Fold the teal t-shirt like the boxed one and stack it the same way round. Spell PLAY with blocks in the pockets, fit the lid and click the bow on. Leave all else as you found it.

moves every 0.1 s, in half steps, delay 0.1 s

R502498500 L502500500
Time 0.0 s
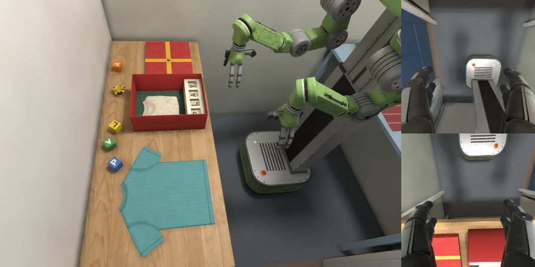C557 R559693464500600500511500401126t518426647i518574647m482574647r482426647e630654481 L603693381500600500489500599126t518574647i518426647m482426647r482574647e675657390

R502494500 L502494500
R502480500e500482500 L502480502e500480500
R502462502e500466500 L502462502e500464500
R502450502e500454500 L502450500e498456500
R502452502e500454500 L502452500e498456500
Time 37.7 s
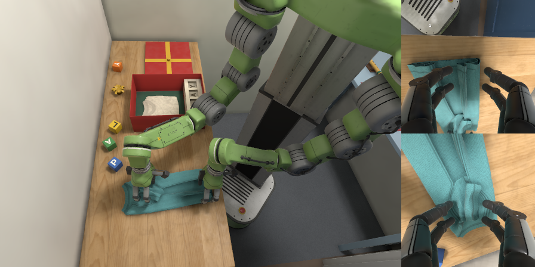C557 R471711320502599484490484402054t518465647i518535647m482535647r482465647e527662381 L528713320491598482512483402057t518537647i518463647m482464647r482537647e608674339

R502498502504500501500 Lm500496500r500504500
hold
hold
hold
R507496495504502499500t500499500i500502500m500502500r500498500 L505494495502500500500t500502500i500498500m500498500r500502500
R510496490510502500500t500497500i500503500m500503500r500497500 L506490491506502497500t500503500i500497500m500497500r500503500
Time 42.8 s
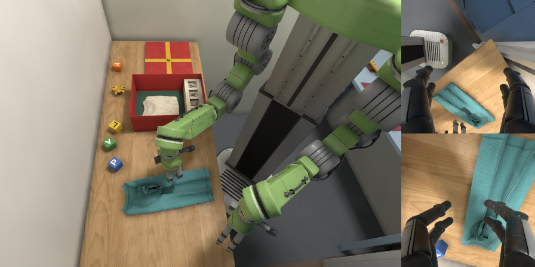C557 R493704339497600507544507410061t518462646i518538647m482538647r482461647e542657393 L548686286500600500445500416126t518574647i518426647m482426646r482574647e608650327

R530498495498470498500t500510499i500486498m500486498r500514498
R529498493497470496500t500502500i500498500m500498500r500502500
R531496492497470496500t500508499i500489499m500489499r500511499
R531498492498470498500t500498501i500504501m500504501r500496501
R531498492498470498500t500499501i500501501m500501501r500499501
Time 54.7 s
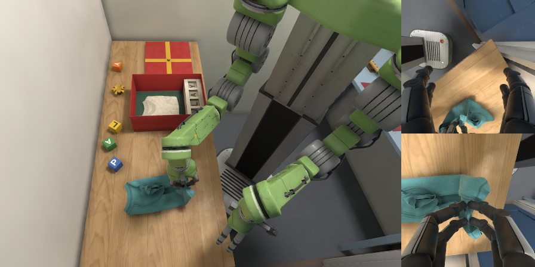C557 R506697325513599502597487518000t518491644i518507643m482509644r482492644e539648387 L548686286500600500445500416126t518574647i518426647m482426646r482574647e608649327

R458488491501500494500
R458492493501500496500
R458496493501500496500
R458498493501500494500
R458502493501500494500
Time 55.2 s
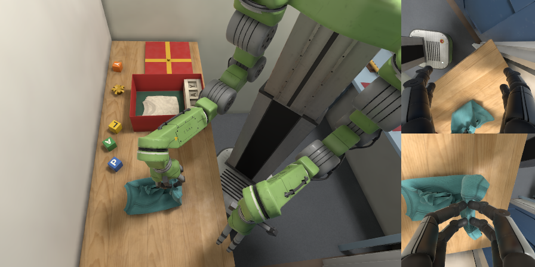C557 R494694322519598503597481518000t518492644i518507643m482509644r482492644e531643379 L548686286500600500445500416126t518574647i518426647m482426646r482574647e608649327

R458504493501500496500
R462506493499500496500
R466508494499500496500t500527483
R473508495
R481504497500500500500i500462472
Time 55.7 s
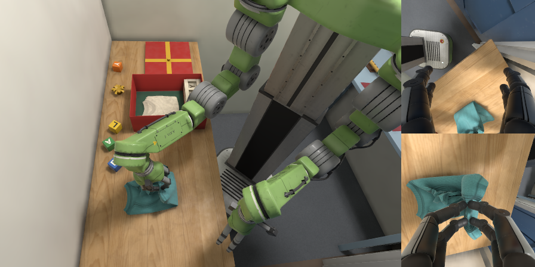C557 R484695320524597504595475518000t518492644i518507643m482509644r482492643e522641373 L548686286500600500445500416126t518574647i518426647m482426646r482574647e608649327

R492502499500500500500
hold
hold
hold
hold
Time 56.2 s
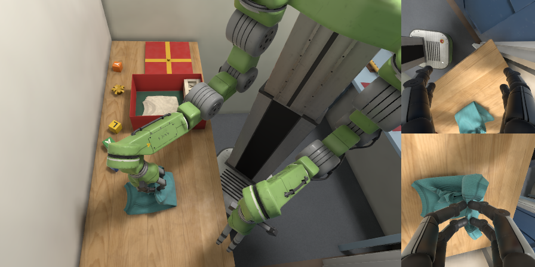C557 R481696320525597504595475518000t518492644i518507643m482509644r482492643e520641372 L548686286500600500445500416126t518574647i518426647m482426646r482574647e608649327

hold
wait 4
R494502501500500498500
R487506498
R479510496502500498500
R475516496502500498500
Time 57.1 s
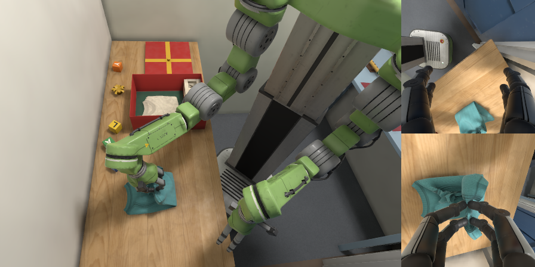C557 R480697319526597504595474518000t518492644i518507643m482509644r482493643e518641371 L548686286500600500445500416126t518574647i518426647m482426646r482574647e608649327

R469520495500500498500
R469522495499500496500
R469524495499500496500
R471528495499500496500
R473528497
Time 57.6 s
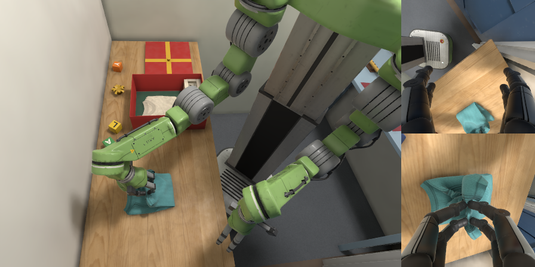C557 R472703318529595505594470518000t518492644i518507643m482509644r482493643e511641367 L548686286500600500445500416126t518574647i518426647m482426646r482574647e608649327

R479526498500500498500
R486520499
R490514500500500500500
R496506499
hold
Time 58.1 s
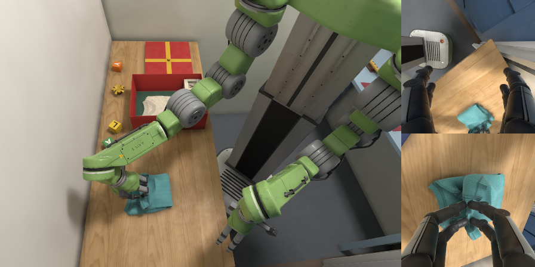C557 R466709317532595505593468518000t518492644i518507643m482509644r482493643e505641364 L548686286500600500445500416126t518574647i518426647m482426646r482574647e608649327

hold
hold
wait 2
R500496502500500502500t500523486i500466477m500464475r500535476
R500494502499500504500t500511495i500483491m500480490r500518491
R500492500499500506500t500491502i500508502m500506501r500492502
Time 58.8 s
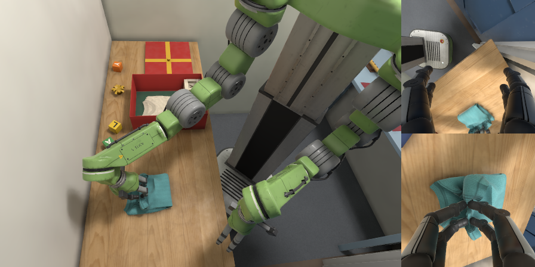C557 R466709317531595505593469517000t518491644i518507643m482509644r482493644e505641364 L548686286500600500445500416126t518574647i518426647m482426646r482574647e608649327

R500492502499500508500t500492503i500510503m500507502r500491503
R500492502499500508500t500485503i500519504m500515502r500483503
R502494502499500506500t500494502i500510503m500508502r500491502
R502492500497500507500t500493500i500509501m500509501r500491501
R502494500497500507500t500499500i500502500m500502500r500498500
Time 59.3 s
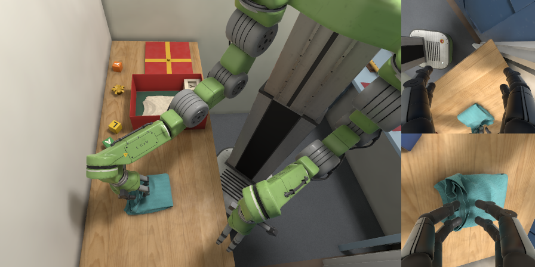C557 R465708317525597504595475518026t518479647i518521647m482521647r482479647e508642365 L548686286500600500445500416126t518574647i518426647m482426646r482574647e608649327

R502494500499500508500t500493500i500506500m500507500r500493500
R502494502499500508500t500498500i500502500m500502500r500498500
R502492502499500508500t500494500i500506500m500507500r500494500
R502494502499500506500t500499500i500502500m500502500r500499500
R502494502497500507500t500494500i500507500m500507500r500493500
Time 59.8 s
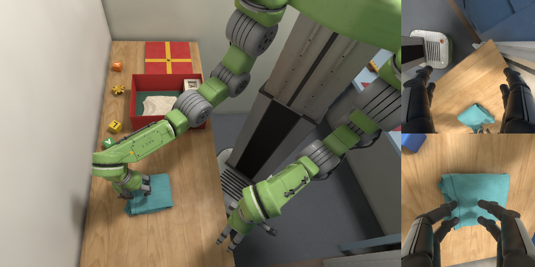C557 R465707317518598503597482518038t518473647i518527647m482527647r482473647e511644367 L548686286500600500445500416126t518574647i518426647m482426646r482574647e608649327

R502494502497500507500t500499500i500502500m500501500r500498500
R504494501499500506500t500493500i500507500m500506500r500493500
R502494502499500506500t500498500i500501500m500501500r500499500
R502494502499500508500t500493500i500507500m500507500r500493500
R502496502499500508500t500499500i500502500m500502500r500498500
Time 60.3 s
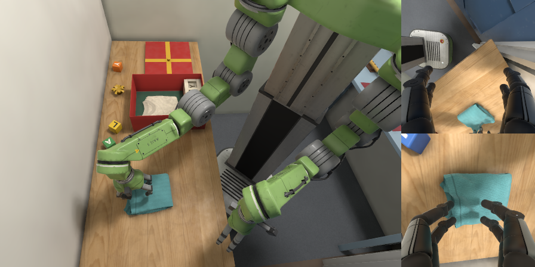C557 R465706317512599502598488518049t518467647i518532647m482532647r482468647e514646368 L548686286500600500445500416126t518574647i518426647m482426646r482574647e608649327

R502494502499500506500t500494500i500507500m500507500r500493500
R502494502497500507500t500494500i500506500m500506500r500494500
hold
hold
hold
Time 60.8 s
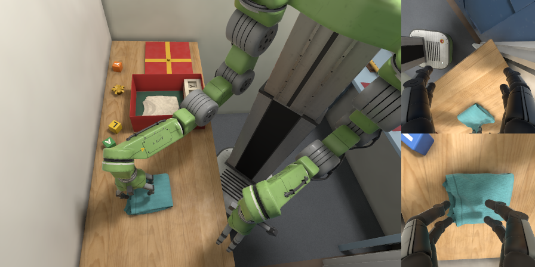C557 R465705317507600500598494518065t518459647i518540647m482540647r482460647e516647370 L548686286500600500445500416126t518574647i518426647m482426646r482574647e608649327

hold
R498502500t500502500i500499500m500499500r500501500
R496506499t500506499i500492499m500492499r500508499
R491510497t500502500i500498500m500498500r500502500
R487514496502500498500t500505500i500495500m500495500r500505500
R486518499t500505500i500495500m500495500r500505500
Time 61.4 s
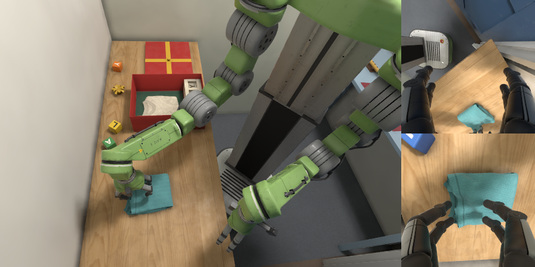C557 R463707316507600501598492518058t518463647i518537647m482536647r482463647e514647369 L548686286500600500445500416126t518574647i518426647m482426646r482574647e608649327

R489520498m500495500
R494522499t500505500i500495500m500495500r500505500
R498524500t500506499i500492498m500492498r500508498
R500524502t500515496i500478494m500478494r500522494
R502524502t500503499i500496499m500496499r500504499
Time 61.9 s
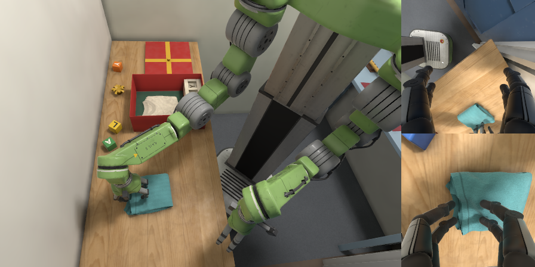C557 R461713316508600501598492518041t518471646i518528646m482528646r482472646e513648368 L548686286500600500445500416126t518574647i518426647m482426646r482574647e608649327

R502524502t500497501i500505502m500505502r500495502
R502522500i500511503
R500516500
R502512502
R502506502i500503500
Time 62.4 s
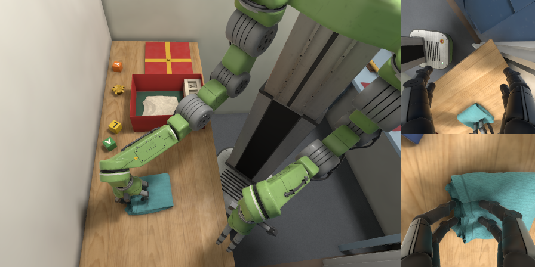C557 R461718316508600501598492518041t518471646i518528646m482528646r482471647e512650367 L548686286500600500445500416126t518574647i518426647m482426646r482574647e608649327

Ri500503501m500502500
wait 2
Rm500502501
Rm500502501
hold
Rm500502501
hold
R505506503500500502500
R505508503499500506500m500503502
R507508503497500509500
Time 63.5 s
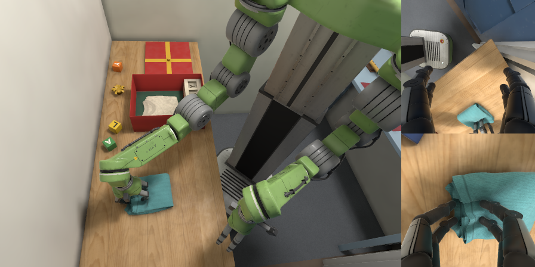C557 R460719316507600501598493518042t518471646i518529647m482529646r482471647e513651368 L548686286500600500445500416126t518574647i518426647m482426646r482574647e608649327

hold
hold
R502510502i500503501
hold
hold
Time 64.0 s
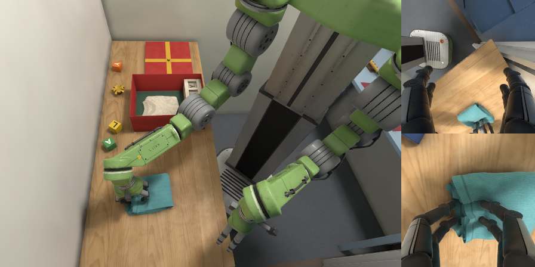C557 R460718316504600500598496518042t518471646i518529647m482528647r482471647e514652368 L548686286500600500445500416126t518574647i518426647m482426646r482574647e608649327

R505508503502500498500m500503501
R505508503503500495500t500502500i500499500m500500501r500502499
R504508501503500495500t500504500i500494499m500494499r500507499
Rt500502500i500498500m500498500r500502500
R503506504502502498500t500504499i500494499m500493499r500506499
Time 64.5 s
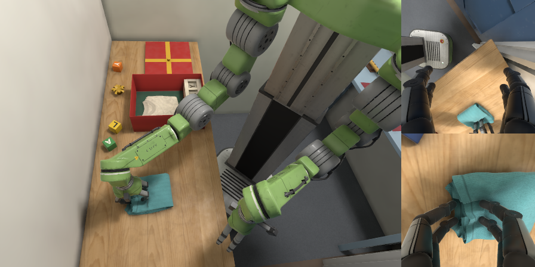C557 R460719316508600501598492519039t518473646i518527646m482528646r482473646e512650367 L548686286500600500445500416126t518574647i518426647m482426646r482574647e608649327

Rt500514496i500480494m500479494r500519494
Rt500524490i500466485m500465485r500533485
R502504502500500500500t500530486i500459477m500458477r500540477
Rt500520491i500474486m500472485r500526486
Rt500511497i500486495m500481493r500518493
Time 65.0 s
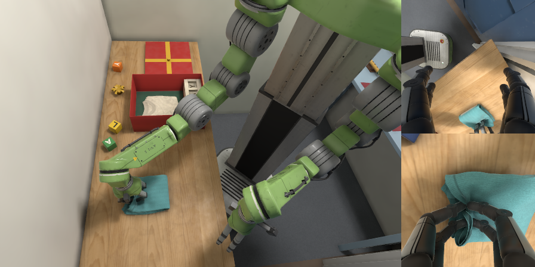C557 R461719316510600501598490518000t518490641i518506639m482509641r482491640e512650367 L548686286500600500445500416126t518574647i518426647m482426646r482574647e608649327

R500500502502500498500t500508498i500489496m500485495r500514495
Rt500507498i500490497m500486495r500513496
R502500502502500498500t500506498i500492497m500488496r500512496
R502500502500500498500t500507498i500491497m500487495r500513495
R500502502501500496500t500509497i500488496m500485494r500515494
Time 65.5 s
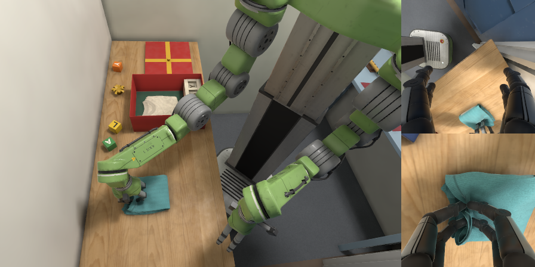C557 R461719316511599502598489518000t518490643i518506642m482509643r482491643e511650366 L548686286500600500445500416126t518574647i518426647m482426646r482574647e608649327

Ri500490496m500486494r500514494
Rt500507498i500492497m500488496r500512496
Rt500505499i500496499m500492498r500508498
Rt500513494i500484492m500480491r500519491
Rt500524486i500470480m500466478r500534478
Rt500529481i500463472m500460470r500540470
hold
Rr500540471
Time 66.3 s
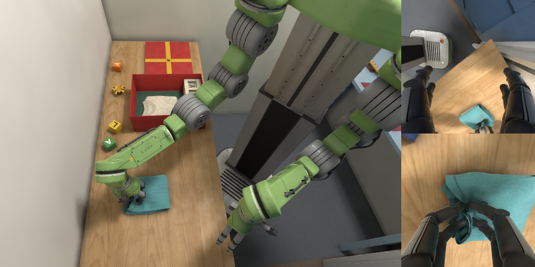C557 R461719316513599502598487518000t518491644i518506643m482509644r482492644e510649366 L548686286500600500445500416126t518574647i518426647m482426646r482574647e608649327

R502502502
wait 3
R502500502498500502500t500525485i500467478m500464476r500536476
R502500502499500506500t500512494i500484491m500480490r500519490
R502500502500500510500t500496501i500505502m500502501r500497501
R502500502498500511500t500493502i500510503m500508502r500492502
R502500502497500509500t500486502i500517504m500514503r500486503
R502500502499500506500t500493502i500513504m500511503r500490503
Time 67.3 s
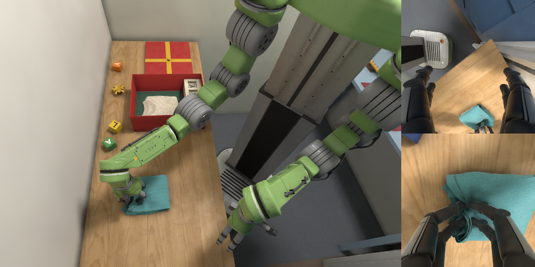C557 R460719316507600501598493518004t518488645i518509644m482510644r482489645e512651368 L548686286500600500445500416126t518574647i518426647m482426646r482574647e608649327

Rt500493501i500516502m500516503r500491501
R502502502500500502500t500498500m500513502r500498500
Rt500493499i500515499m500519501r500494499
Ri500512500m500517501
Rt500496500i500509500
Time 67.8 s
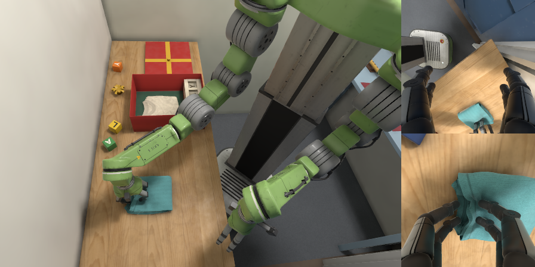C557 R460718316504600500598496518035t518477647i518528647m482524646r482477647e514652368 L548686286500600500445500416126t518574647i518426647m482426646r482574647e608649327

Rt500496500i500506499m500512500r500496500
R502502502i500503499r500496500
Rt500497500i500501499m500507501
Ri500495500m500503501
Ri500493500m500501501
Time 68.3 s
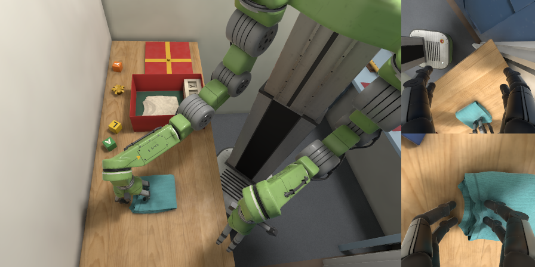C557 R460719316505600500598496518051t518471646i518538646m482537646r482471646e514652368 L548686286500600500445500416126t518574647i518426647m482426646r482574647e608649327

Rm500499501
Rm500498501
R500502500503498491500m500497501
R500504500503500485500m500496501
R498504500504500487500m500496501
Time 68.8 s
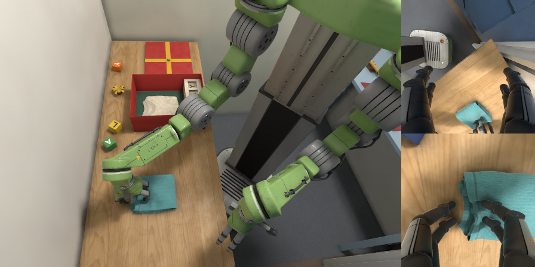C557 R460719316507600501598493518045t518470646i518531646m482535647r482470646e512651368 L548686286500600500445500416126t518574647i518426647m482426646r482574647e608649327

R500500500501500496500m500495501
Rt500503500i500496500m500495499r500505500
Rt500507499i500489498m500489497r500511498
Rt500510498i500486497m500486496r500514497
R500500502t500497501i500502501m500499500r500496501
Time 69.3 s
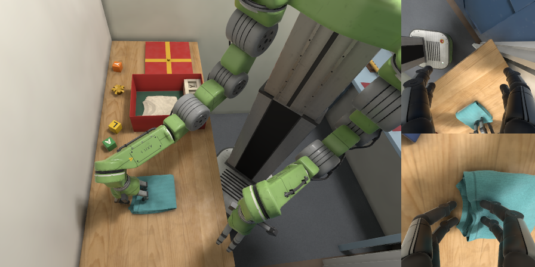C557 R460719316513599502598487518039t518473646i518528646m482531646r482474646e510649366 L548686286500600500445500416126t518574647i518426647m482426646r482574647e608649327

R500500502t500493501r500491502
Ri500509502m500507502
Rm500506502
Rt500497500r500497500
Rm500504501
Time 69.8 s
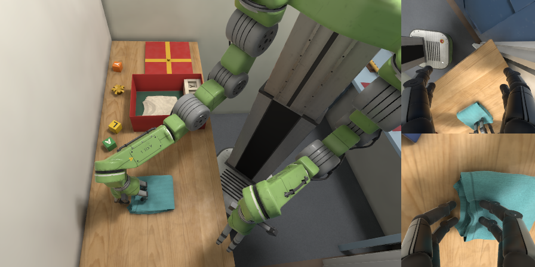C557 R460719316512599502598488518043t518471646i518529646m482529647r482472647e510649366 L548686286500600500445500416126t518574647i518426647m482426646r482574647e608649327

Rt500498501
Rt500500501i500498500m500498500r500502500
R507502503t500509498i500486497m500486497r500514497
R511504502500500502500t500519494i500472490m500471490r500528490
R511504502500500500500t500530488i500460481m500458480r500540481
Rt500522492i500472487m500469486r500528487
R506498501500500498500t500488506i500519509m500516507r500482508
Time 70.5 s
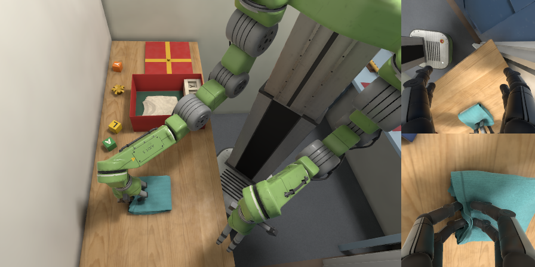C557 R461719316512599502598488518000t518489641i518504638m482509640r482492640e511650367 L548686286500600500445500416126t518574647i518426647m482426646r482574647e608649327

R506498501502500498500t500486507i500522510m500518508r500481509
R507500503501500496500t500485506i500526509m500520507r500479508
R509502503t500497502i500508503m500514505r500488504
R509504503501500496500m500507502r500498501
R507506503501500496500t500508498i500485496m500488497r500512497
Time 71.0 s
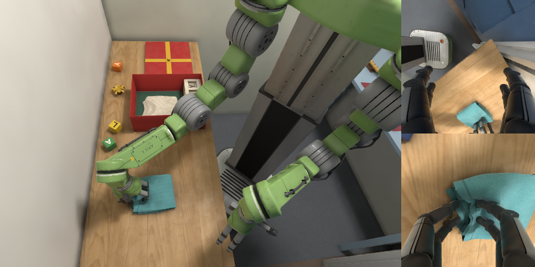C557 R462719316514599502597486518032t518478647i518526648m482525648r482476648e510649366 L548686286500600500445500416126t518574647i518426647m482426646r482574647e608649327

R507506503501500494500t500516493i500473489m500472489r500527489
R507506503t500523489i500466483m500463482r500536482
R504502501502500498500t500515494i500478490m500475489r500524489
Rt500506498i500491497m500487495r500511496
Rt500502501i500496500m500493499r500505500
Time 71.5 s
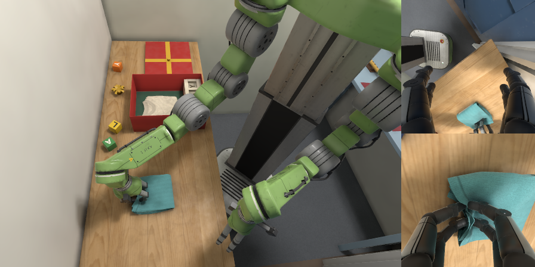C557 R463719316518598503597482518000t518490643i518506642m482510643r482492642e509648366 L548686286500600500445500416126t518574647i518426647m482426646r482574647e608649327

Rt500500501i500499501m500496500r500503500
R502500502t500500501i500501501m500498500r500501500
Rt500499501i500502502m500499501r500501501
Rt500503499i500497499m500494498r500506498
Rt500514494i500482491m500479490r500521490
Rt500526485i500467477m500464476r500536476
Rt500529482i500462471m500459470r500540471
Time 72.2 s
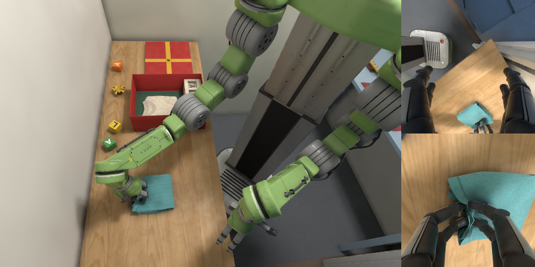C557 R463719316518598503597482518000t518491644i518507644m482510644r482491644e509648366 L548686286500600500445500416126t518574647i518426647m482426646r482574647e608649327

Rr500540471
Rt500528482
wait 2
R502494502
R503488504
R505480503500500498500
R504470501
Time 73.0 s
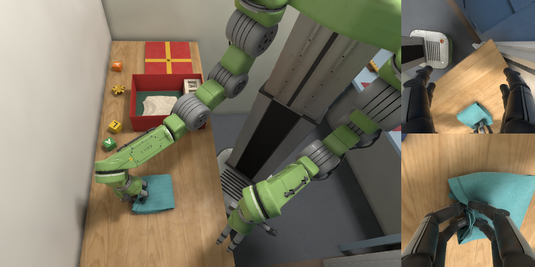C557 R464718316518598503597482518000t518492644i518507644m482510644r482492644e510648366 L548686286500600500445500416126t518574647i518426647m482426646r482574647e608649327

R507466503502500498500
R509464503
R513462504500500502500
R513462504499500504500
R517464505499500504500
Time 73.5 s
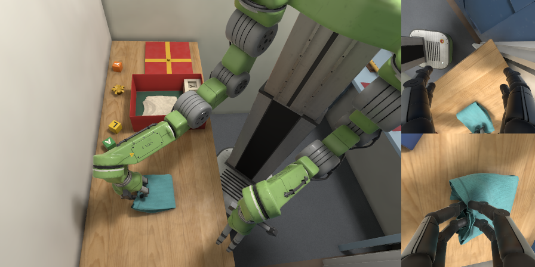C557 R465709317518598503597482518000t518492644i518507644m482510644r482492644e511646367 L548686286500600500445500416126t518574647i518426647m482426646r482574647e608649327

R517464503499500504500
R517468503501500504500
R517472503501500504500
R515478503
R511484502500500502500
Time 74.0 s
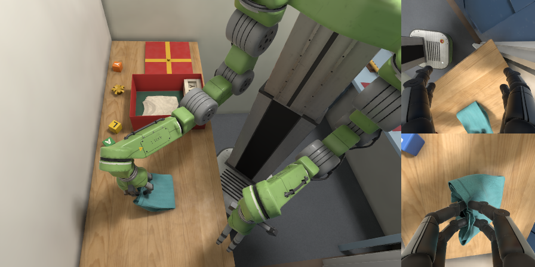C557 R469701317514599502597486518000t518492644i518507644m482510644r482492644e516645369 L548686286500600500445500416126t518574647i518426647m482426646r482574647e608649327

R507490503
Re502490502
hold
hold
hold
